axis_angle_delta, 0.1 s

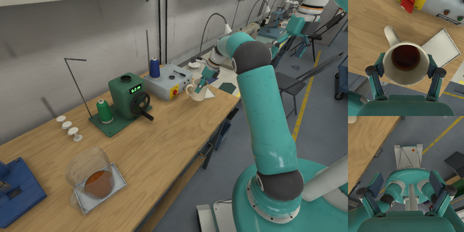R 438 35 350, 0 0 -100, 0 -100 0, 96. L 588 295 123, 14 27 -95, 88 -47 -1, 77. Camera -94 527 589, 71 -11 -70, -11 -99 4

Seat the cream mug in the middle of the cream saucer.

right position: 0.0 0.0 0.0
left position: 4.7 -2.6 -0.2; rotation: 0.02 -0.06 -1.00 9.0; gripper: 6.7
